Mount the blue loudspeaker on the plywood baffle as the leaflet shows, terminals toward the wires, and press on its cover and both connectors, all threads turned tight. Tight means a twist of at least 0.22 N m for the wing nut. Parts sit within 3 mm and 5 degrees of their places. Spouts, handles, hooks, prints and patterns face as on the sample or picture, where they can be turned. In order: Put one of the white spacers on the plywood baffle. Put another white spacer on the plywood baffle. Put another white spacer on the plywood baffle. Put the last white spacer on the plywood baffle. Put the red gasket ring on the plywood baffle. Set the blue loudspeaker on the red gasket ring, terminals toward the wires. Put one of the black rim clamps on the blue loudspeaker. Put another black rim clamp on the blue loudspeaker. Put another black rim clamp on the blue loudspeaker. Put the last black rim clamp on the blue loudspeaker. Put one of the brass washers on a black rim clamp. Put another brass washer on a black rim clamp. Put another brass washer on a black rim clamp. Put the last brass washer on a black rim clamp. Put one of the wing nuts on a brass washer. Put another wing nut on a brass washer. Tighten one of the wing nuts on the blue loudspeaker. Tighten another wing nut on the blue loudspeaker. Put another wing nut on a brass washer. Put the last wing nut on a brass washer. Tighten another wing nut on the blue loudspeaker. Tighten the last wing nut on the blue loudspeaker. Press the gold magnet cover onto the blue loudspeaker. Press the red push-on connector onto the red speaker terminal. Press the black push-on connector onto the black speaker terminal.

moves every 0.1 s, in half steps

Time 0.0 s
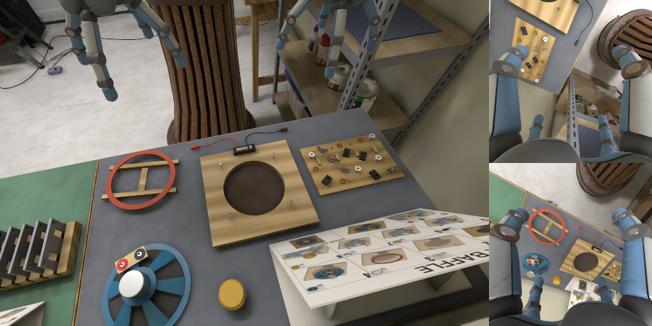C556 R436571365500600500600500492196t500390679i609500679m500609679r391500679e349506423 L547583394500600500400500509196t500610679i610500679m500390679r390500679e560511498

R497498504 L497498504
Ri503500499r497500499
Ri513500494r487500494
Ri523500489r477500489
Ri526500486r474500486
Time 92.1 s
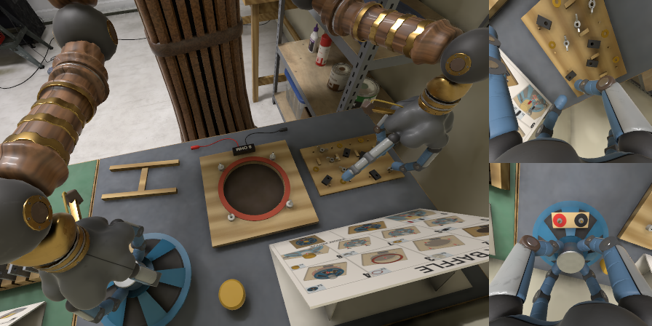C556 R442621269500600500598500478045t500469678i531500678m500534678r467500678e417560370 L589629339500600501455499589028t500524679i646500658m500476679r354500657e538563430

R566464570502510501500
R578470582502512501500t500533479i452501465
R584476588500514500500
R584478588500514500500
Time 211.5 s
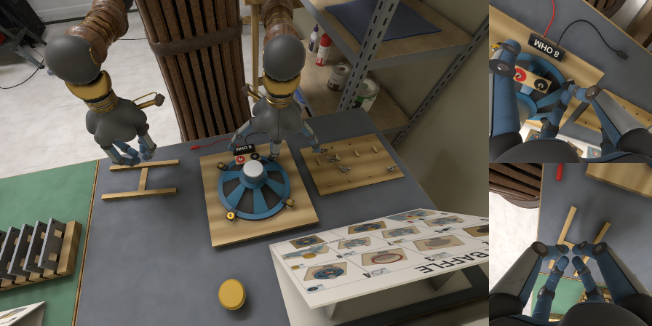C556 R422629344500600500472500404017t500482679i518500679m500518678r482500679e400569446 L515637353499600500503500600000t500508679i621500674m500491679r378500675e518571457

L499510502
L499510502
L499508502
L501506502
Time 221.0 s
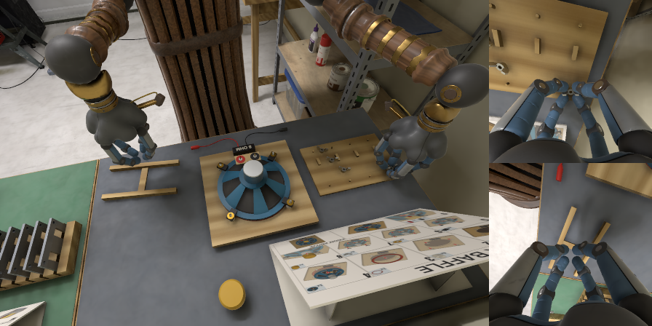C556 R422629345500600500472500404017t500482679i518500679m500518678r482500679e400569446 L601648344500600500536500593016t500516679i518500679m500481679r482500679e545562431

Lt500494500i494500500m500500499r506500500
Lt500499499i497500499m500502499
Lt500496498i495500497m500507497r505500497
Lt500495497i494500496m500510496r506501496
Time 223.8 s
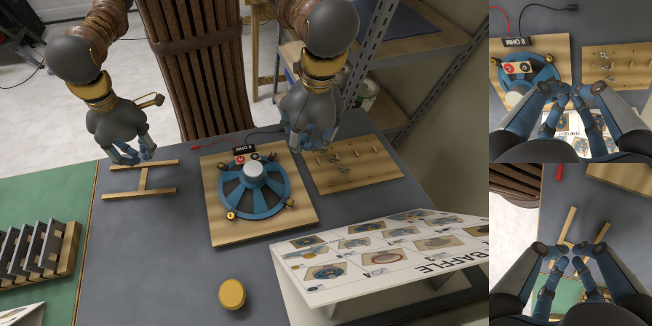C556 R422629344500600500472500404017t500482679i518500679m500518678r482500679e400569446 L528619344501600500558499581009t500513678i514500678m500485678r485499678e523569446

L378506503499512502500
L378508503499512502500
L379510501499514502500i496498498r505504497
L380512501499514502500
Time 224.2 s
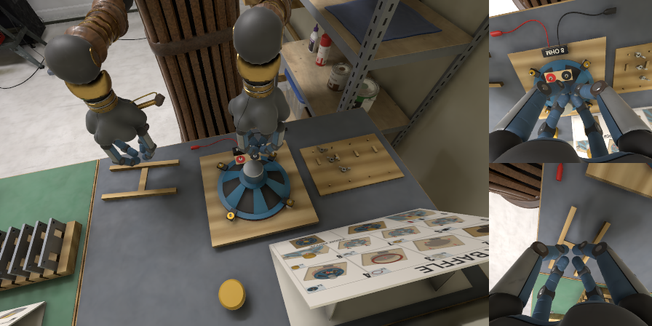C556 R422629344500600500472500404017t500482679i518500679m500518678r482500679e400569446 L501621344501600500566499575009t500513678i514500678m500485678r486500678e519569445

L380514501499512502500
L391520502499510502500
L408526501499510502500
L441526501
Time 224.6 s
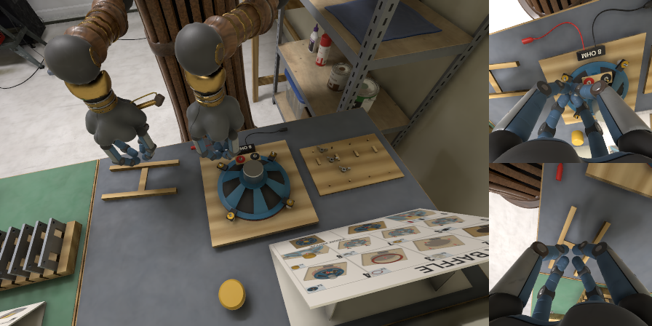C556 R422629344500600500472500404017t500482679i518500679m500518678r482500679e400569446 L478627344501600501572499570009t500513678i514500678m500485678r486500678e516568441

L474524503499504504500
L493518502499502504500
L499512502
hold
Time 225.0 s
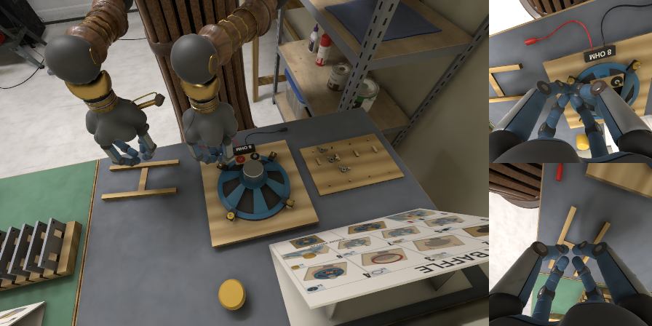C556 R422629344500600500472500404017t500482679i518500679m500518678r482500679e400569446 L476631344500600500572500569009t500513678i514500678m500485678r486500678e515568440

hold
hold
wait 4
Lt500495498m503503499
hold
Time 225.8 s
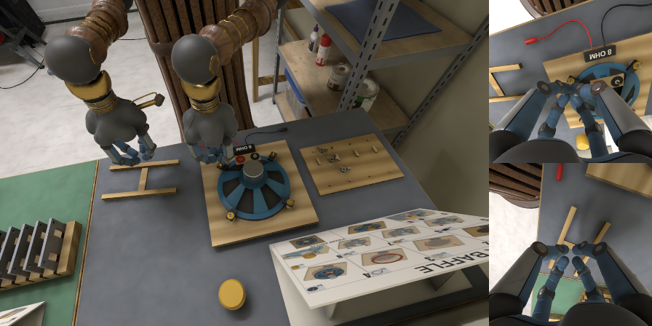C556 R422629344500600500472500404017t500482679i518500679m500518678r482500679e400569446 L476630344500600500572500569009t500513678i514500678m500485678r486500678e515568440

L501502502
L501508504
L501510504
L501510502
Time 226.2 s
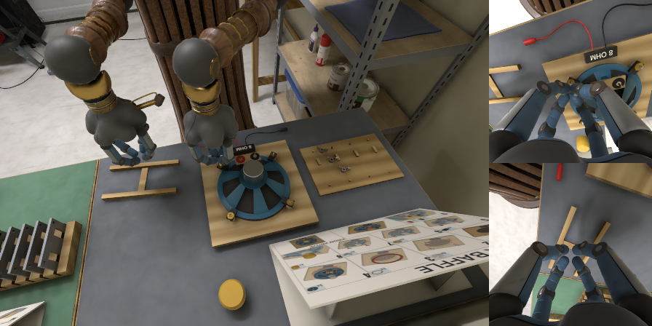C556 R422629344500600500472500404017t500482679i518500679m500518678r482500679e400569446 L476632344500600500572500569009t500513678i514500678m500485678r486500678e515568441

L503510503
L503508503
L501508504
L501510504
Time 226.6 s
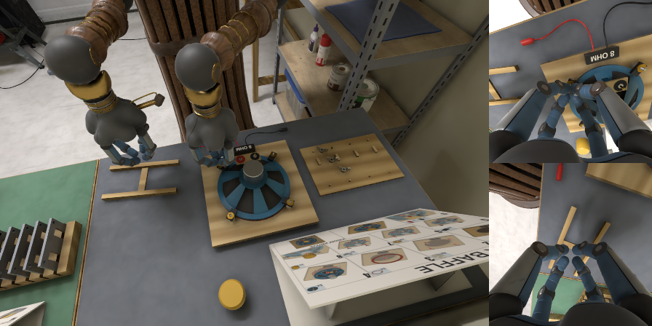C556 R422629344500600500472500404017t500482679i518500679m500518678r482500679e400569446 L476635345500600500572500569009t500513678i514500678m500485678r486500678e515568441

L501510504
L501510502
L501510502
L501508502
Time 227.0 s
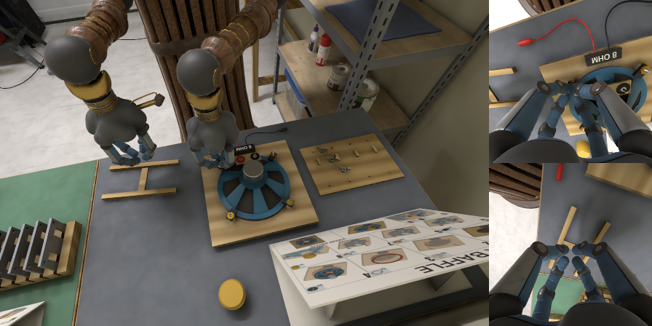C556 R422629344500600500472500404017t500482679i518500679m500518678r482500679e400569446 L476637345500600500572500569009t500513678i514500678m500485678r486500678e515568441

L501510502
L501508502
L501498502
hold
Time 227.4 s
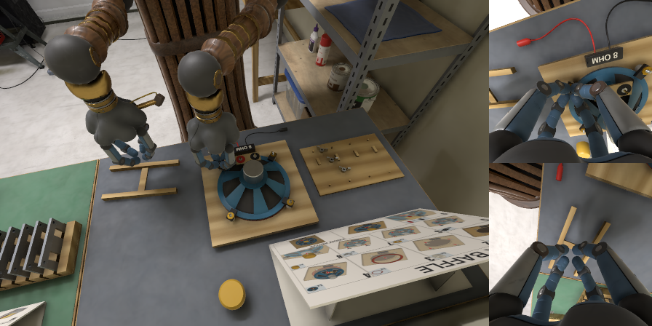C556 R422629344500600500472500404017t500482679i518500679m500518678r482500679e400569446 L476638345500600500572500569009t500513679i514500678m500485678r485500678e515568441

hold
hold
hold
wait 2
L499502502
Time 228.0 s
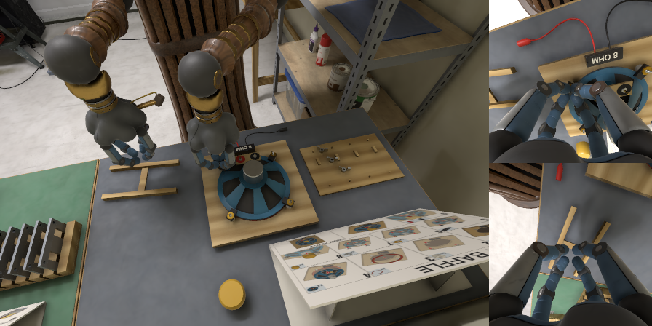C556 R422629344500600500472500404017t500482679i518500679m500518678r482500679e400569446 L476638345500600500572500569009t500513679i514500678m500485678r486500678e515568441

L499504502
L501504502
L501504502
L501498502
L499498502
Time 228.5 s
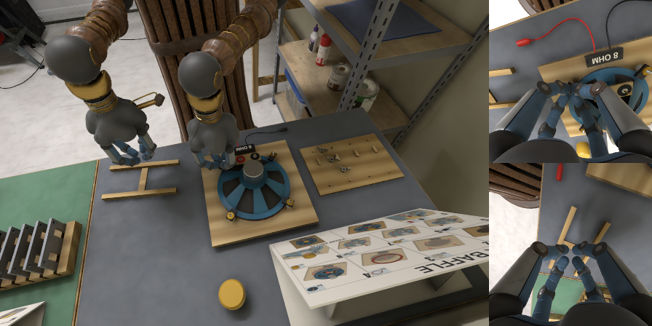C556 R422629344500600500472500404017t500482679i518500679m500518678r482500679e400569446 L476638345500600500572500569009t500513679i513500678m500485678r485500678e515568441

L499500502
hold
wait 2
L499500502500540500500
L499500502500582500500
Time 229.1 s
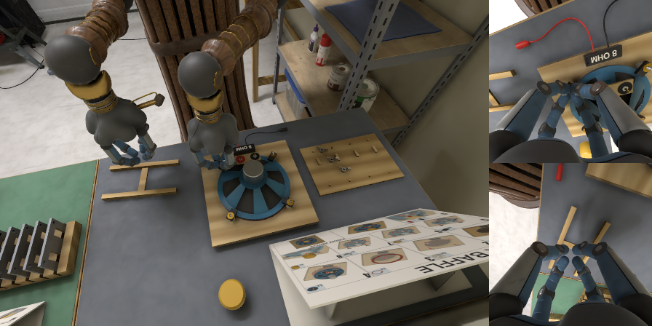C556 R422629344500600500472500404017t500482679i518500679m500518678r482500679e400569446 L476638345500600500580500559009t500514679i513500678m500485678r485501678e515568441

L501500502500596500500
L501500502500594500500
L499500502498562499500t500495497i498499499
L499500502498522499500
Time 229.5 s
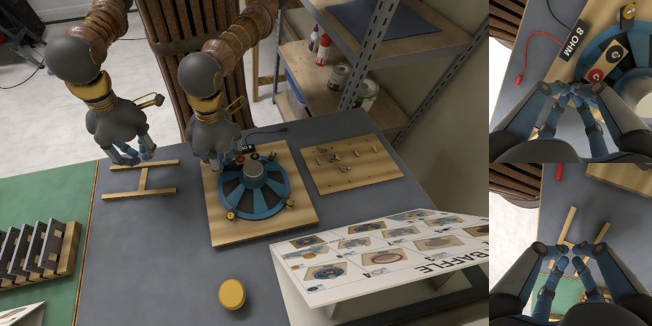C556 R422629344500600500472500404017t500482679i518500679m500518678r482500679e400569446 L476638345500600500600500500009t500514679i513500678m500485678r485501678e516568441

hold
L499500502500500500500
hold
Lr504501498
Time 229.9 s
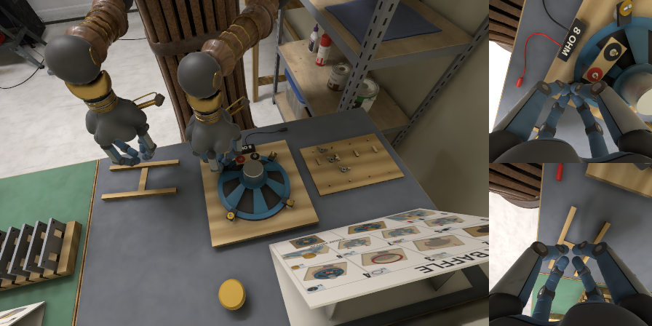C556 R422629344500600500472500404017t500482679i518500679m500518678r482500679e400569446 L476638345500600500600500499009t500514679i513500678m500485678r485501678e516568441

Lt500498499i499500499m501501499r502501499
Lt500501500i501500500m500499500r499500500
Lt500501500
Lt500502500i502500500m500498500r498500500
L501498502t500502500i503499500m501497500r497500500
Lt500503500i504499500m501496500r497500500
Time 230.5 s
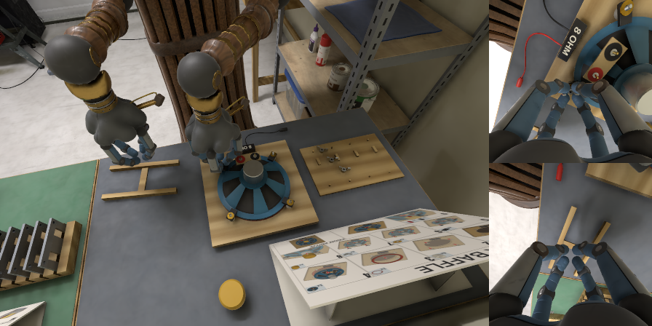C556 R422629344500600500472500404017t500482679i518500679m500518678r482500679e400569446 L476638345500600500600500499015t500517679i516500678m500483678r483501678e516568441

hold
Lt500502499m500499500r499500500
R505498504500492500500 L501484502t500501500i501500501
R511498503500482500500 L505464504t500502500i502500501m500499501r498500501
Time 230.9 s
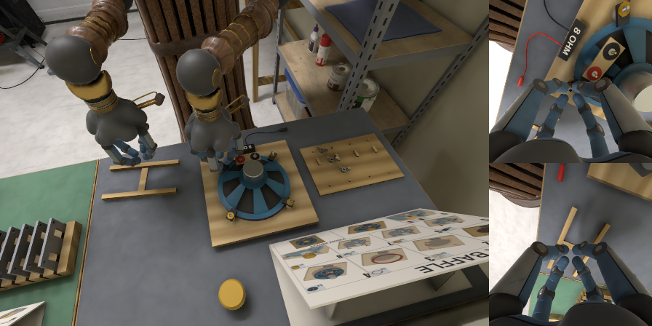C556 R423629345500600500476500403017t500482679i518500679m500518678r482500679e400569446 L476636345500600500600500499019t500519679i519500678m500481678r481501678e516568441

R518498501501468498500 L531456509500494500500i502500501
R525498501501454498500 L564458517500486500500
R530496503499444498500 L594468522500480500500r499499500
R534496504499438498500 L613476526500476500500i501500500
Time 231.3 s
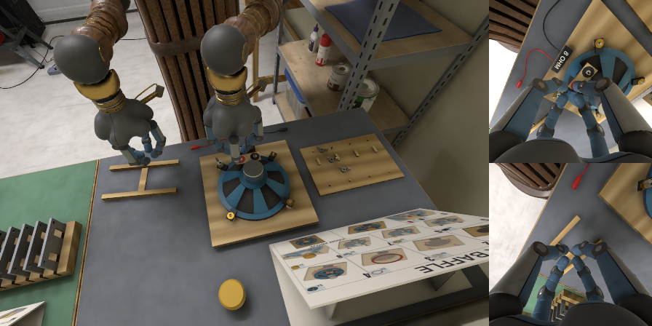C556 R428629344502600500514500401017t500482679i518500679m500518678r482500679e398569444 L492628348500600500599500510021t500520679i520500679m500480679r479500679e517570447

R534498504499438498500 L622482526502474501500
R533498502499438498500 L623486521502474499500
R533498502499436498500 L624490512501474498500
R533498502499436498500 L624494504501474498500
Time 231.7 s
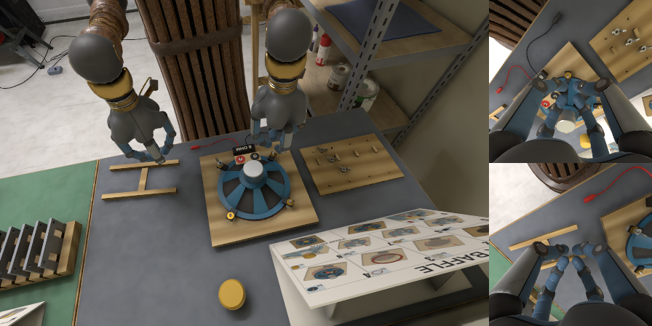C556 R436629345504600501559498420017t500482679i518500679m500518678r482500679e396570441 L519625351499600500596501530021t500520679i521500679m500480679r479500679e519571454

R533498502499438498500 L624498498501474498500
R533498502499438498500 L622502489501476498500
R533498502499438498500 L622504483501476498500
R533500502497438497500 L619506480501476498500
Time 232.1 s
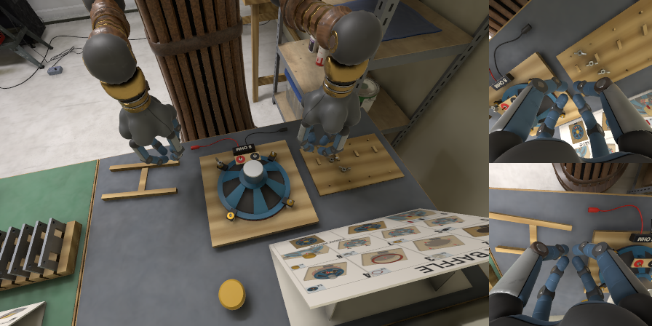C556 R443628344505600502590496457017t500482679i518500679m500518678r482500679e396570438 L547626348499600500588500547021t500520679i521500679m500480679r479500679e524570450

R533500502497436495500 L611508479501478498500
R533498502497436495500 L595510483499482498500
R533498502497438497500 L566510489499488498500
R532500504497438497500 L537510495498492499500
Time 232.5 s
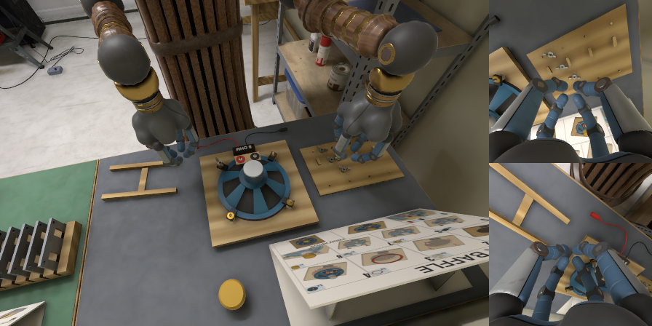C556 R451629344507600502600493505017t500482679i518500679m500518678r482500679e396571434 L565629344499600501582500558021t500520679i521500679m500480679r479500679e531568442

R530502503495438496500 L515508498
R531502501495438496500 L506506500501498498500
R533502502495436496500 L504502501
R533502502495436496500
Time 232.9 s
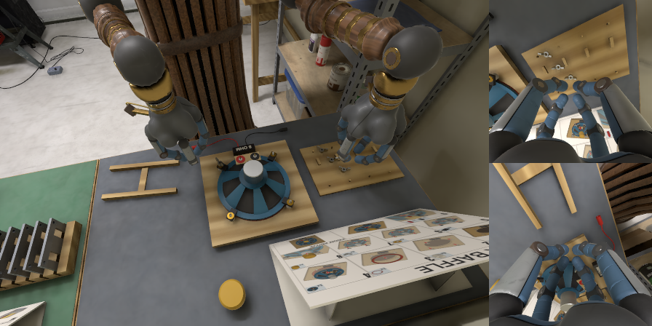C556 R459629345508600502585492552017t500482679i518500679m500518678r482500679e396571430 L567630344500600501581500559021t500520679i521500679m500480679r479500679e532568441

R533502502495438496500
R533502502495438494500
R531504501495438494500
R531504501493438496500
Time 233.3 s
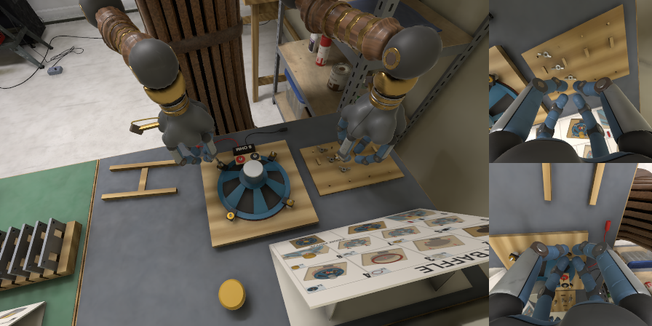C556 R466630344510599503550492586017t500482679i518500679m500518678r482500679e398571427 L567630344500600501581500559021t500520679i521500679m500480679r479500679e532568441

R532504504493438496500
R532504504493438496500
R529502500493442496500
R525502499495448496500
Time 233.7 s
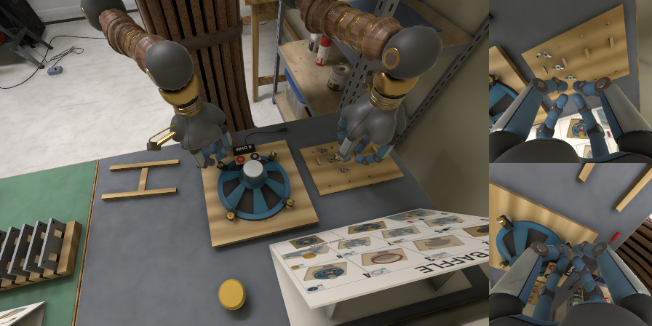C556 R473631345511599503506496600017t500482679i518500679m500518678r482500679e400572424 L567630344500600501581500559021t500520679i521500679m500480679r479500679e532568441

R520502502495462496500
R512500502497476497500
R503500503498486499500
R501500502
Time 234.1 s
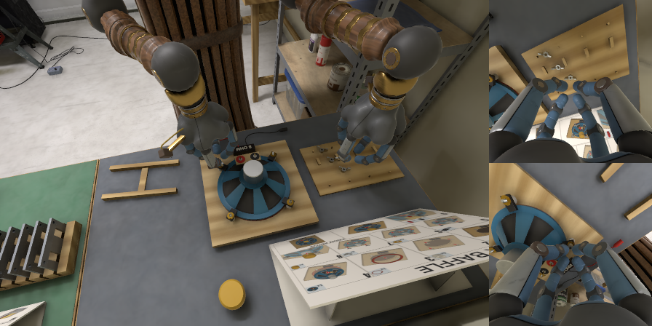C556 R476632345512599503488498599017t500482679i518500679m500518678r482500679e401572423 L567630344500600501581500559021t500520679i521500679m500480679r479500679e532568441

R499498502
hold
hold
L498512501498496499500
